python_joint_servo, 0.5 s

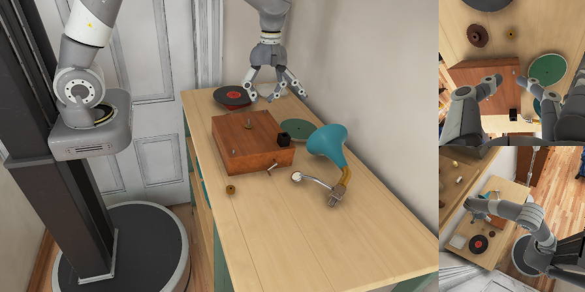R joints -9 23 -8 98 -21 70 -12, 601 4 129, -1 -8 -100, 100 -10 0, 27, tips 0 -31 175, 30 123 158, 0 19 176, -30 123 158. Torso joints 697. Base. Camera 282 -742 550, 17 77 -62, 98 -21 1
arm.servo_j([-0.164, 0.404, -0.147, 1.713, -0.360, 1.224, -0.203])
arm.gripper.move(0.027)
arm.move_thumb(0.000, -0.031, 0.175)
arm.move_index(0.030, 0.123, 0.158)
arm.move_middle(0.000, 0.019, 0.176)
arm.move_ring(-0.030, 0.123, 0.158)
torso.move(0.697)
base.move(0.000, 0.000, 0.000)

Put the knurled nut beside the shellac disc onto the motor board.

arm.servo_j([-0.145, 0.416, -0.050, 1.723, -0.340, 1.180, -0.472])
arm.gripper.move(0.035)
arm.move_thumb(0.000, -0.031, 0.176)
arm.move_index(0.030, 0.124, 0.157)
arm.move_middle(0.000, 0.028, 0.178)
arm.move_ring(-0.030, 0.124, 0.157)
